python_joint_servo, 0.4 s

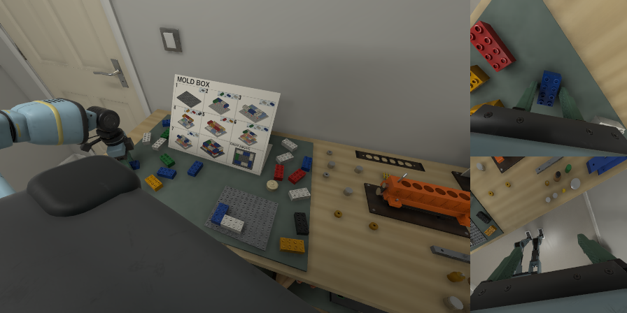R joints 129 68 -87 119 -70 106 -126, 368 -330 332, 0 0 -100, 0 -100 0, 110. L joints 89 92 -99 84 94 -64 -47, 316 656 28, 0 -1 -100, 61 79 -1, 44. Torso joints 481. Base. Head 33 45. Camera 128 44 565, 59 38 -71, 54 -84 0
right.servo_j([2.246, 1.189, -1.517, 2.074, -1.230, 1.858, -2.202])
right.gripper.move(0.110)
left.servo_j([1.545, 1.604, -1.733, 1.463, 1.646, -1.113, -0.815])
left.gripper.move(0.044)
torso.move(0.481)
base.move(0.000, 0.000, 0.000)
head.move(0.576, 0.787)

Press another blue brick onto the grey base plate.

left.servo_j([1.544, 1.604, -1.733, 1.463, 1.646, -1.111, -0.815])
left.gripper.move(0.004)
